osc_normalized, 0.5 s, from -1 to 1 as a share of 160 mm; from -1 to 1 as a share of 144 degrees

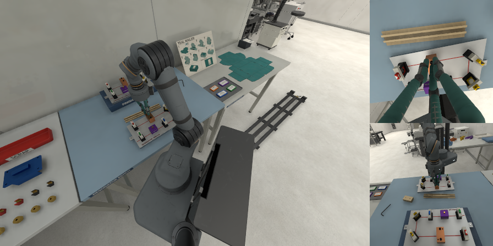R 385 -284 72, 1 0 -100, 3 -100 0, 13. Base. Camera -33 102 667, 22 -54 -81, -92 -38 0

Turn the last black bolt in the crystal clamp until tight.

[-0.001, -0.002, 0.011, -0.001, -0.003, 0.430, 0.73, 0.000, 0.000, 0.000]
